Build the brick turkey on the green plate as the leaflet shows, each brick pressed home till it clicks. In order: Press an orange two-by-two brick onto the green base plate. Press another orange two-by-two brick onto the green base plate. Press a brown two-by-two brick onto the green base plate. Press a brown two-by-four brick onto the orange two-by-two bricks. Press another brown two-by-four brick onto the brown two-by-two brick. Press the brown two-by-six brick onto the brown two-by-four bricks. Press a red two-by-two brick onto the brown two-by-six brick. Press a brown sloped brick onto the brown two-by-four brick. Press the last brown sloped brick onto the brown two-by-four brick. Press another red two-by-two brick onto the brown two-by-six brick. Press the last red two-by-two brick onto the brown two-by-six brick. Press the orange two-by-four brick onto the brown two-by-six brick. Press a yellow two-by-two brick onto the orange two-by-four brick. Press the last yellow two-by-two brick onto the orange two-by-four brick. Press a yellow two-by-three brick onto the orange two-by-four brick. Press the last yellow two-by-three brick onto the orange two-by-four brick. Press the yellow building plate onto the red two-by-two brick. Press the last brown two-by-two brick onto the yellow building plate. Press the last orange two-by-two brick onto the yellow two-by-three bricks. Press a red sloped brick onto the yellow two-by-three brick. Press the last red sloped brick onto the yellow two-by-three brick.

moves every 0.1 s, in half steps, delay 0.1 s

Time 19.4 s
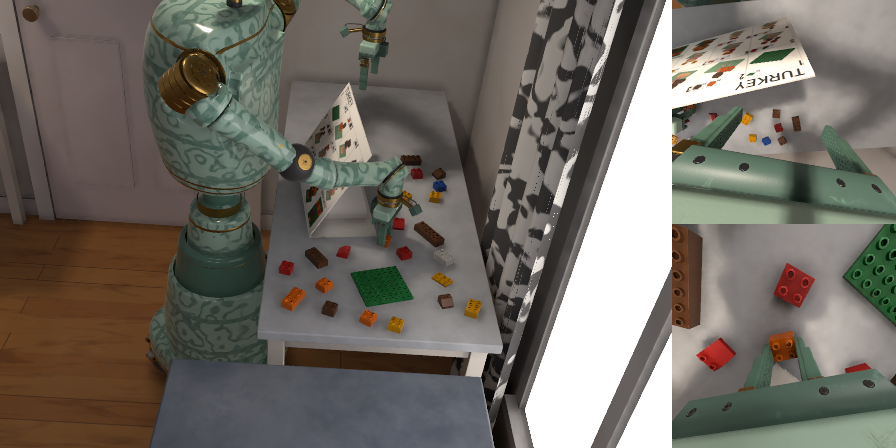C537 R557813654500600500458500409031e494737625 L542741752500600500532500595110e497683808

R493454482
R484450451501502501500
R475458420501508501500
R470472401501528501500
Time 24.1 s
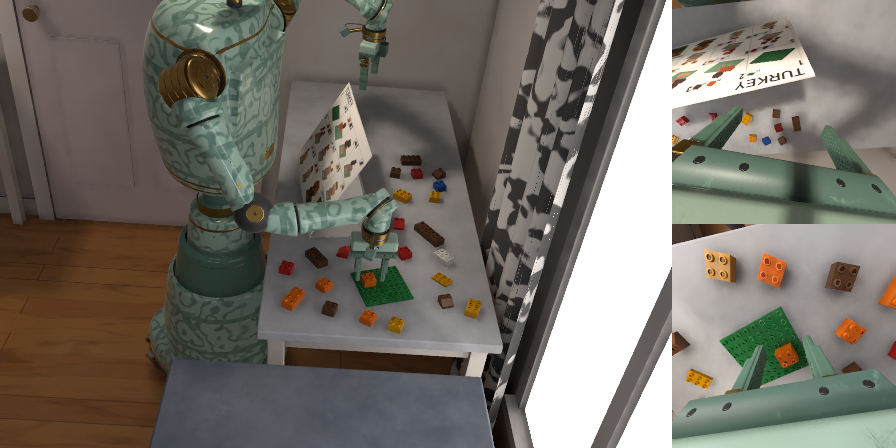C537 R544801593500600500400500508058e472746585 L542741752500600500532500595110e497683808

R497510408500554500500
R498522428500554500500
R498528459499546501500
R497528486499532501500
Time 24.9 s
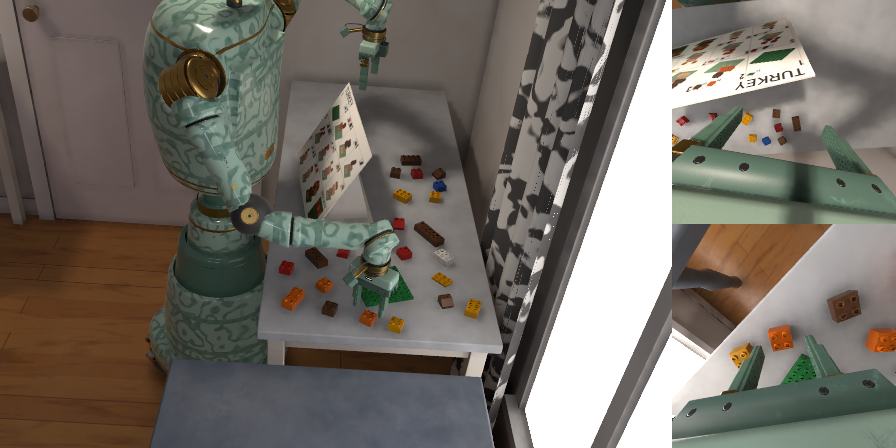C537 R543808577499600501415499552058e472745582 L542741752500600500532500595110e497683808

hold
hold
R501506496500498500500
R504512493
R503516494500498500500
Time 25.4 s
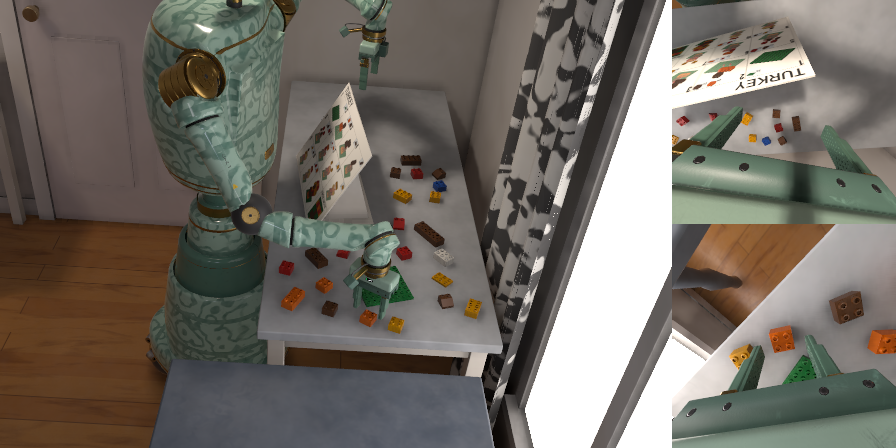C537 R544809577499600501414499552058e472745583 L542741752500600500532500595110e497683808

R500520497
R500520500
R500514500500500500460
R499508499500500500460
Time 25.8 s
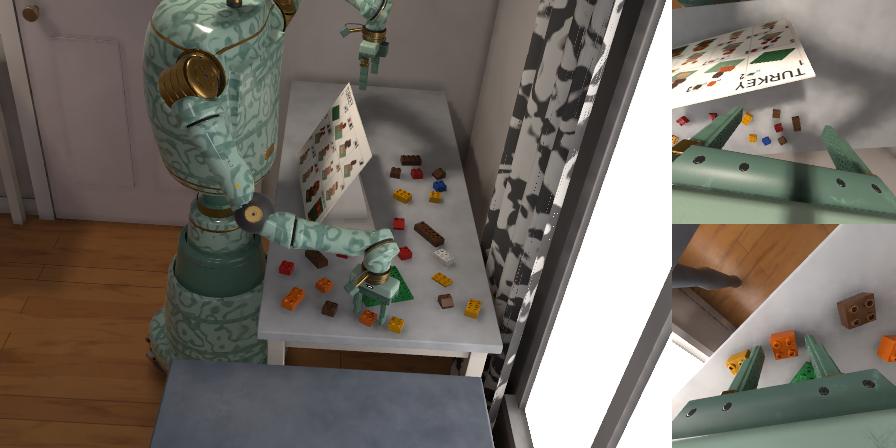C537 R544813577499600501414499551057e473744584 L542741752500600500532500595110e497683808

R500504500499500499460
R499502501500500500490
R497502500500500500490
R497502500500500500490
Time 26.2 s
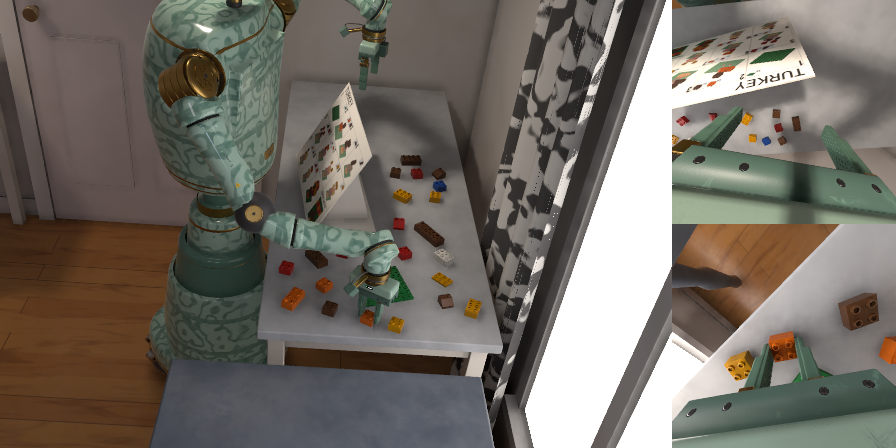C537 R544813576499600501414499551031e473745584 L542741752500600500532500595110e497683808

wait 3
R500502500
hold
hold
R499478504500486500500
R500454514500468500500
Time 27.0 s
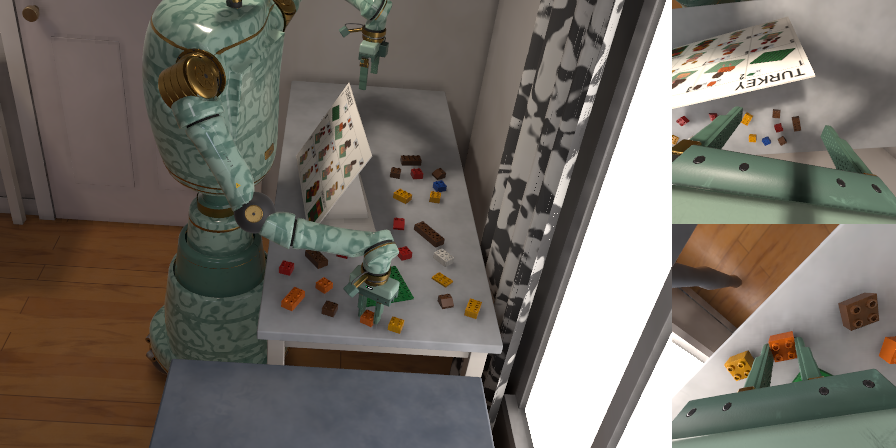C537 R544813577499600501413499550031e473745583 L542741752500600500532500595110e497683808

R505446541500452500500
R511452572501440501500
R513466590501436501500
R513482593500436500500
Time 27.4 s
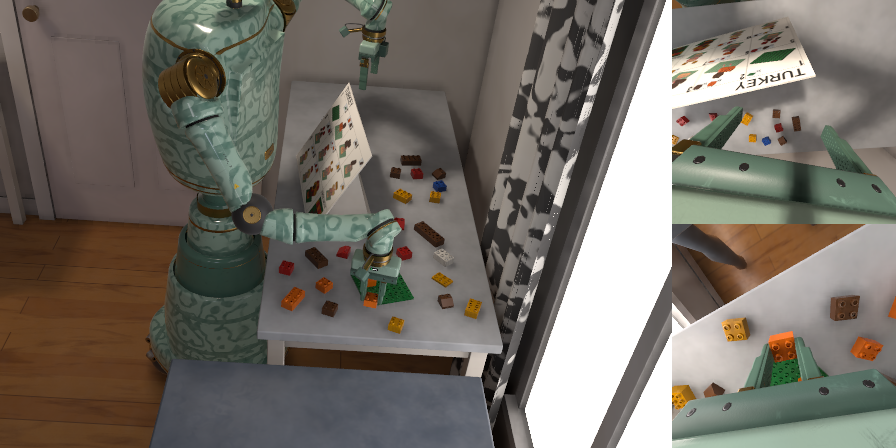C537 R545803585500600501402500519031e473745583 L542741752500600500532500595110e497683808

R509512568500440500500
R506536540500448500500
R502540518501470499500
R499530504
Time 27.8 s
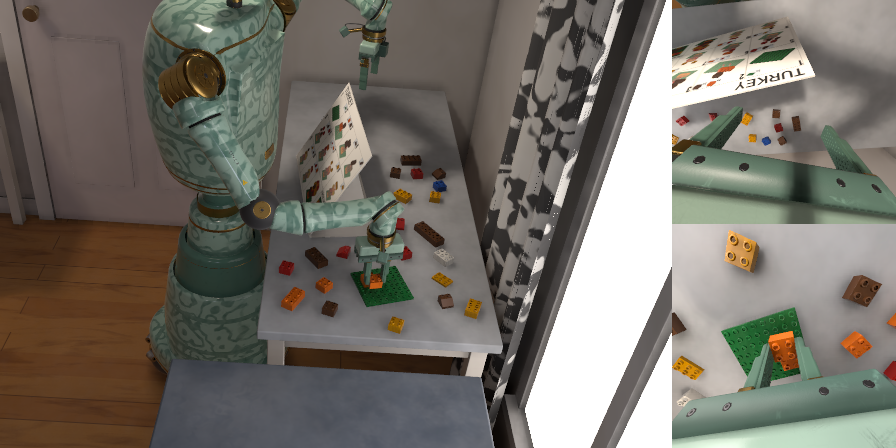C537 R547805600499600500404499474031e476745589 L542741752500600500532500595110e497683808

R500516500
hold
hold
hold
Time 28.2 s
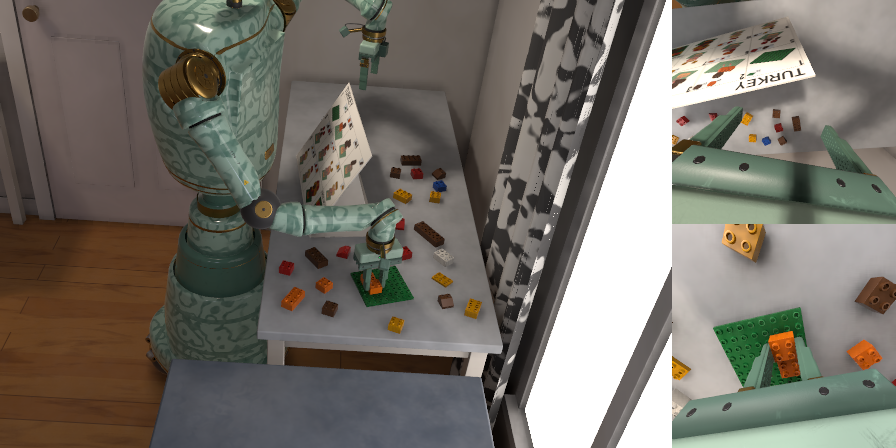C537 R548809601500600501405500470031e476746590 L542741752500600500532500595110e497683808

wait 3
R496502504501500501500
R493504510
R494504509
R499504504
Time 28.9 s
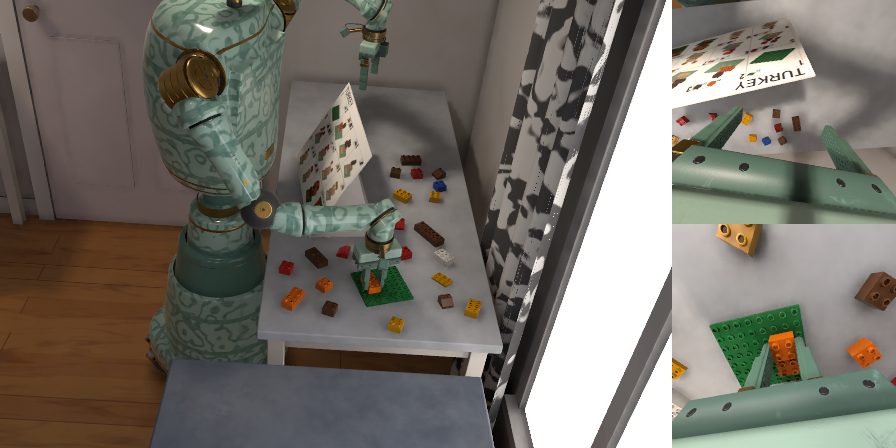C537 R547810602499600501405500470031e476746590 L542741752500600500532500595110e497683808

R500504500
R500504500
R500508500
R500510500
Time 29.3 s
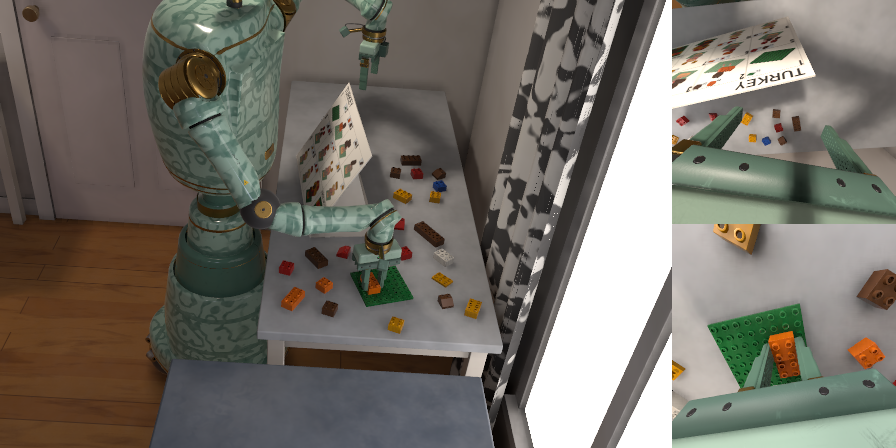C537 R547811602499600501405500470031e476746591 L542741752500600500532500595110e497683808

R499516499
R499520499
R499516499
hold
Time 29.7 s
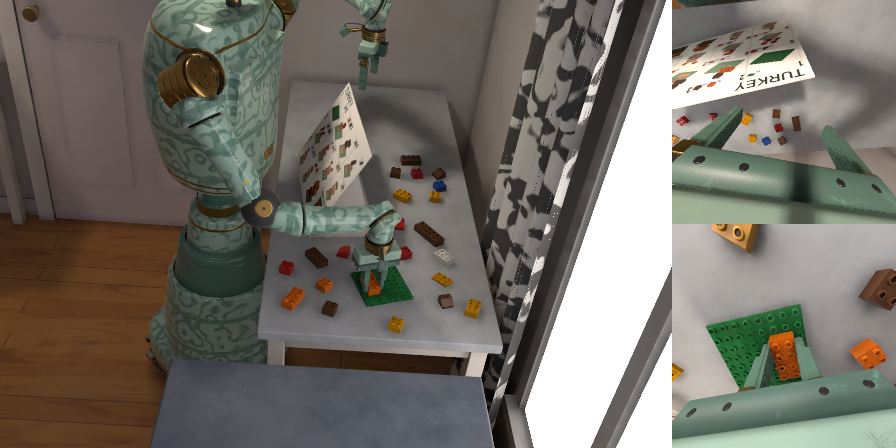C537 R547812602499600501405500470031e477746591 L542741752500600500532500595110e497683808

hold
R499510499 L518518493500498500460
R499506499 L535536487500496500460
R499504499 L549554484500496500460
R499502499500500500515 L558566481500494500486
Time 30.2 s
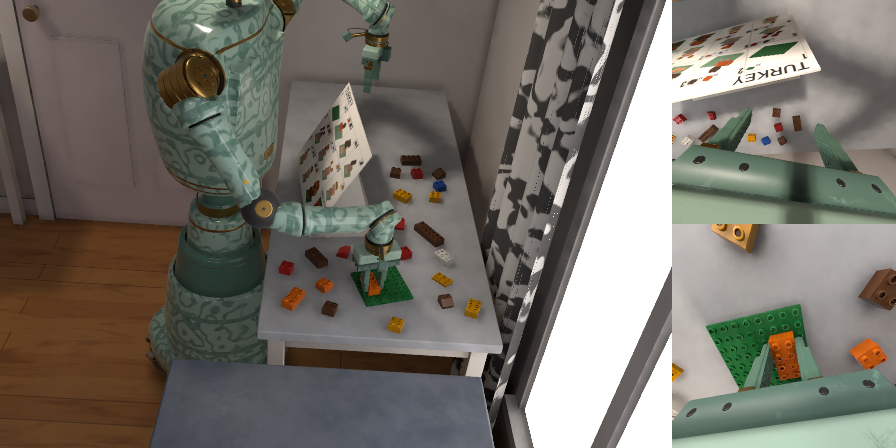C537 R547812602499600501405500470031e476747591 L547746750500600500531500595069e504688805

L556572479501494499500
R500500500 L556574479501496499500
L551578482500496497500
R499492499 L546582484500494497500
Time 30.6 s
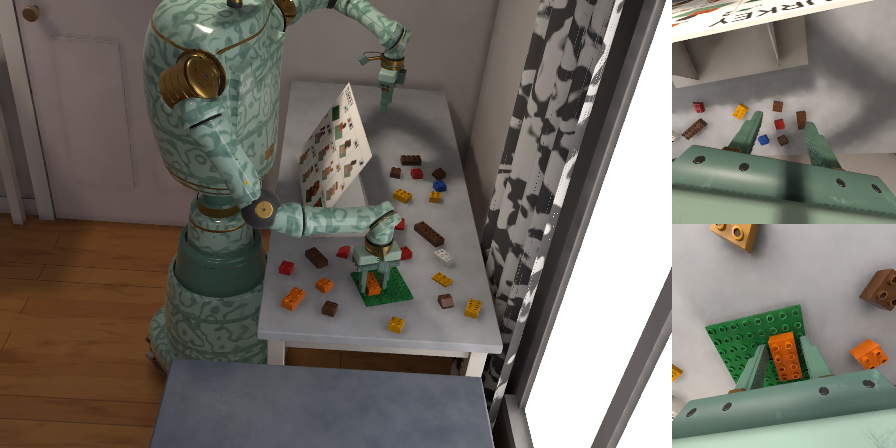C537 R547812602499600501405500470046e476747591 L560763746499600500527500596058e515699798

R496472499 L541586487
R490450496 L535590487500496497500
R473430485 L527592490500494497500
R450420471 L520590494
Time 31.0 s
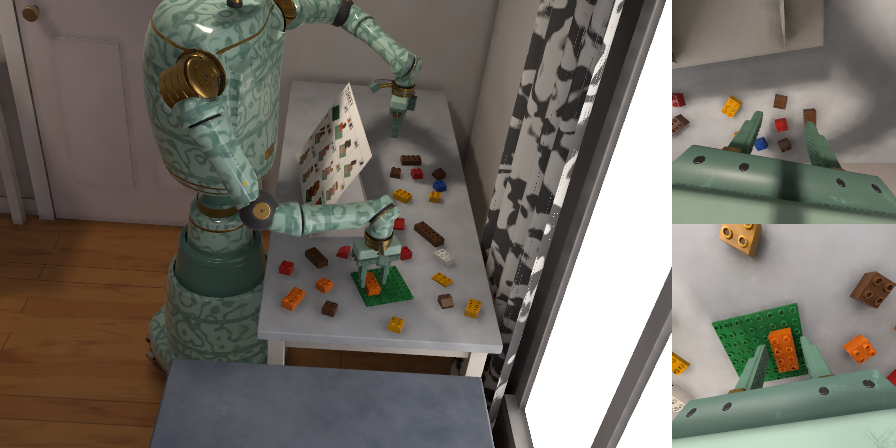C537 R545804602500600501405500470046e473746586 L569782743499600500523500597058e521710791

R434420461 L511580497500496497500
R430426457 L506568497500494497500
R426430456 L501550499
R424432454e444470434 L500532500
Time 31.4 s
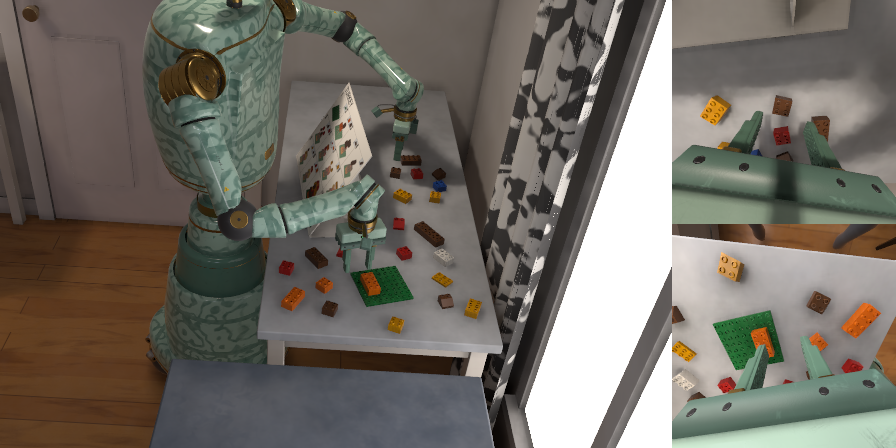C537 R533789594501600500405501470046e463745576 L572798742500600500520500598058e522716787

R423434456 L499514501
R423434456 L499504501500498500500
R423432453
R423432453
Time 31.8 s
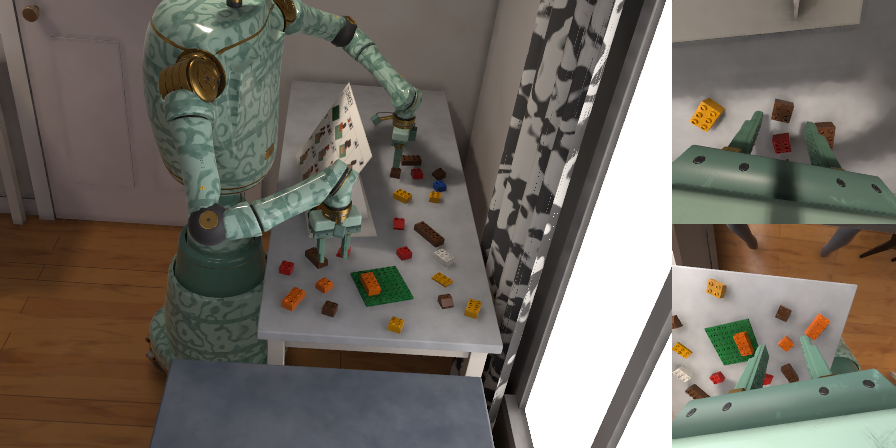C537 R515772583501600500405501470046e446733557 L572802742500600500519500598058e522718785

R424432454
R424432454e427424454
R423432453e420420464
R424436454
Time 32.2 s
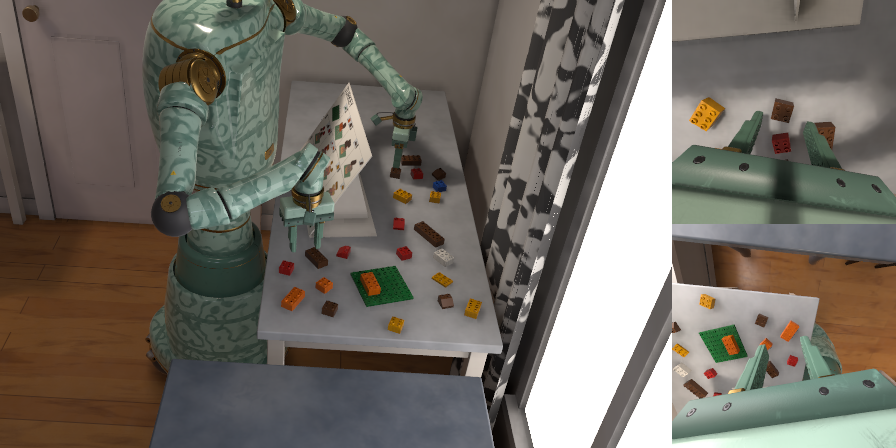C537 R501759574501600500405501470046e434721548 L572802742500600500519500598058e522718785

R441450466
R460464475
R469470481e462436493
R470470482e466486503
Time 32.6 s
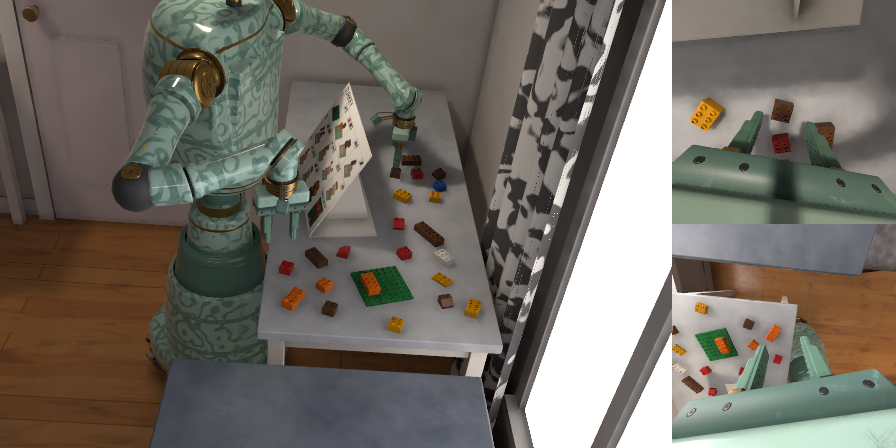C537 R488748566500600500405500470046e419703544 L572802742500600500519500598058e522718785

R467472482e472522512
R470476482
R481486490
R493496496499500501500
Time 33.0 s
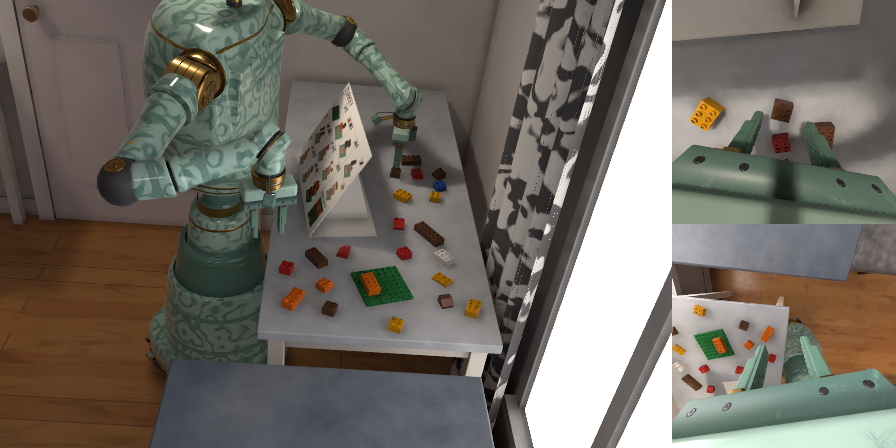C537 R481741562500600501405501469046e413703546 L572802742500600500519500598058e522718785

hold
hold
L499516496500504500500
L500532494500506500500
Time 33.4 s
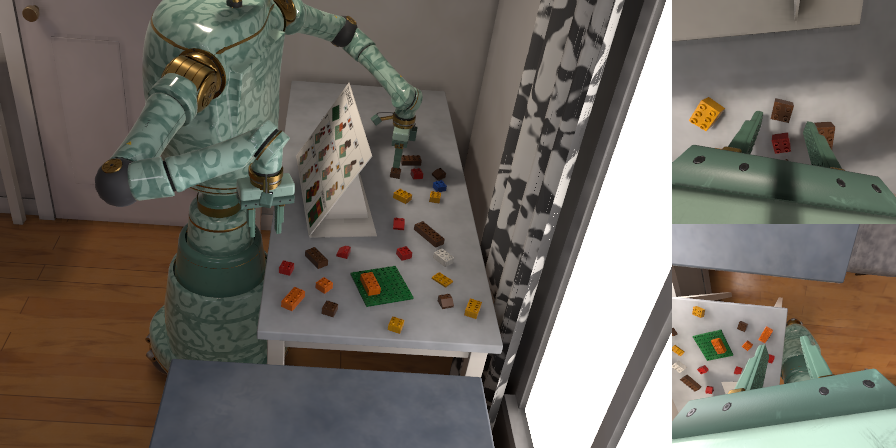C537 R481741562500600500405500469046e412703546 L572802742500600500519500598058e522718785

L500524497
hold
hold
hold
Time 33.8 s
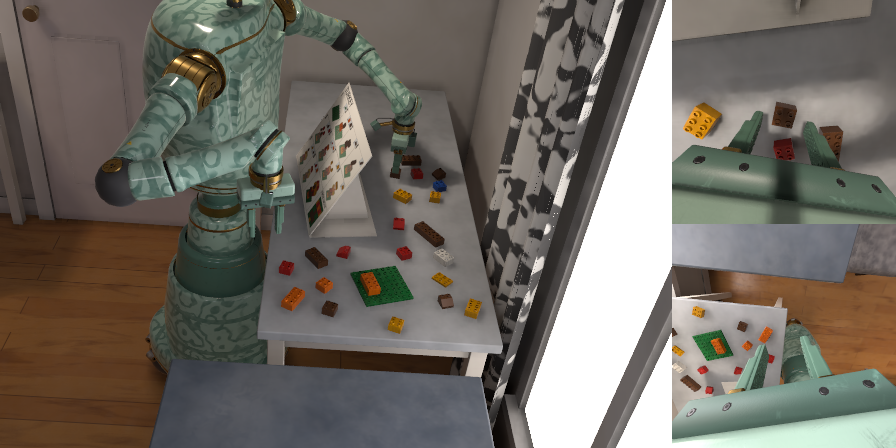C537 R481741562500600500405500469046e412703546 L572807741500600500521500598058e522721783

hold
L499508499
L499516499
L499520501
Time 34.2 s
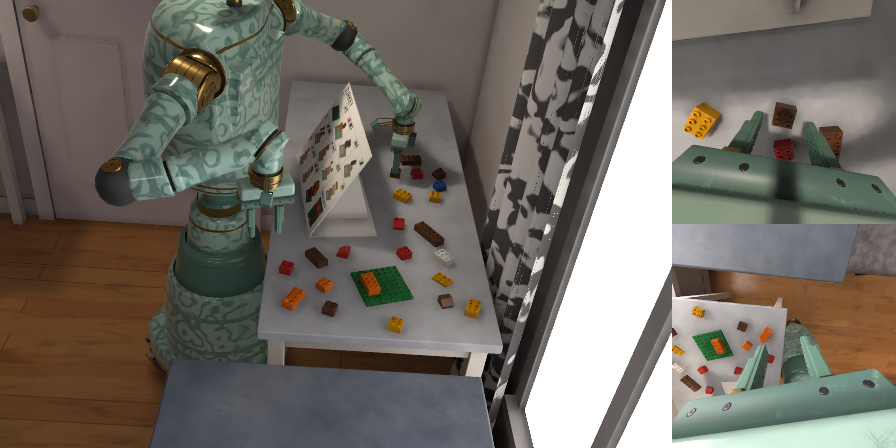C537 R481741562500600500405500469046e412703546 L572808741500600500521500598058e522721783

L500520500
L500516500
L500510500499500499460
L499504499499500499460
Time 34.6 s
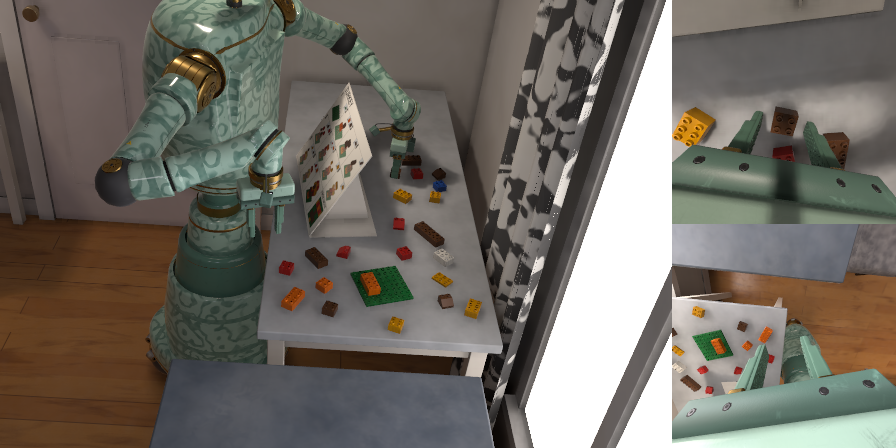C537 R481741562500600500405500469046e412703546 L572812741500600500521500598058e523723781

L499502499500500500460
L499502501500500500490
L499500501500500500490
L499500501500500500490
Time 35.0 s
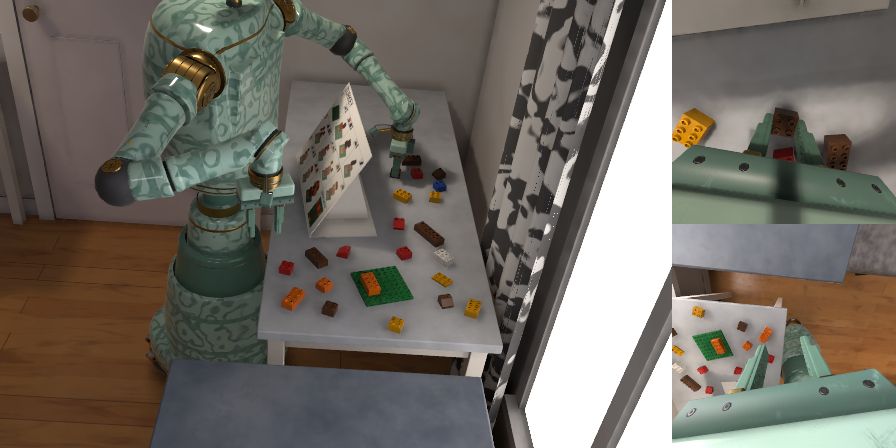C537 R481741562500600500405500469046e412703546 L572813741500600500521500598030e522724781

hold
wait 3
L501478496500508500500e507484504
L503454483500516500500
L506450450500522500500
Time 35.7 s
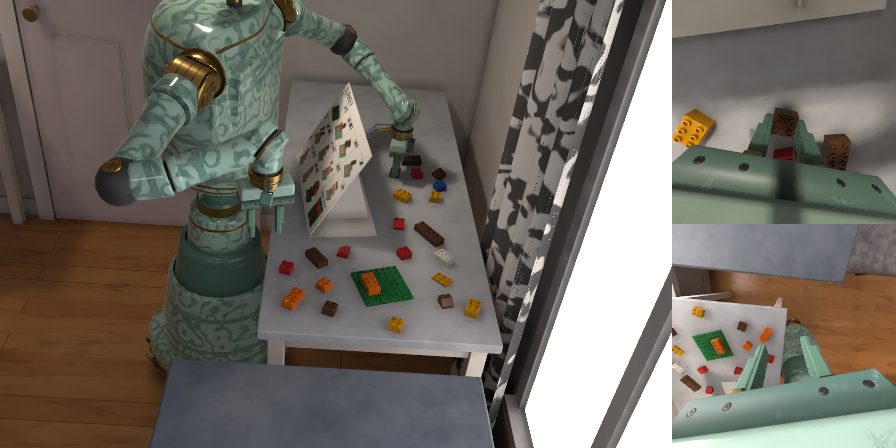C537 R481741562500600500405500469046e412703546 L572811741500600500523500597030e523722782

L509462416500526500500
L511474399501528501500
L510484398500530500500
L510490398500530500500
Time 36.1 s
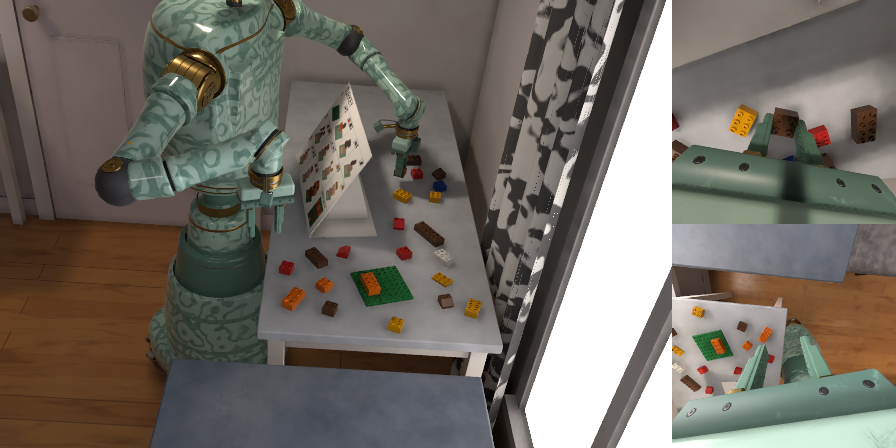C537 R481741562500600500405500470046e412703546 L574802722500600500544500590030e530723772

R499498501 L511492397500530500500
L513492395499530499500
L510492395499528499500
L508492397500528500500
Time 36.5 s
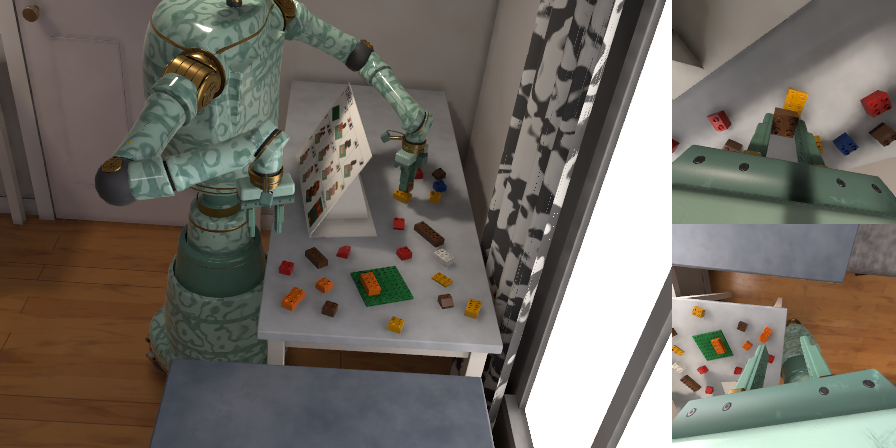C537 R481741562500600500405500469046e412703546 L576800702500600500562500579030e535726758

L510492401500530497500
L509494414500530497500
L506494433499528499500
L504496465499516499500
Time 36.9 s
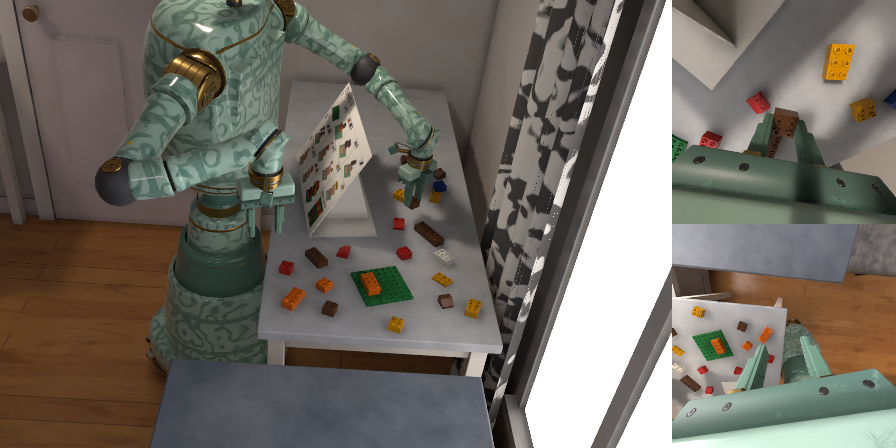C537 R481741562500600500405500469046e412703546 L578799679500600500579500561030e539727735

L501498490500504500500
hold
hold
B500499499
